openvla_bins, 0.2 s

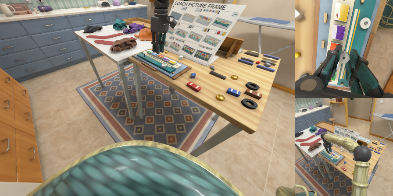R 62 -284 566, 0 68 74, -80 45 -41, 21. Base. Camera 1135, 0 -67 -74

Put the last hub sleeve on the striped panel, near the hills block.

94 119 137 128 128 128 0 128 128 128
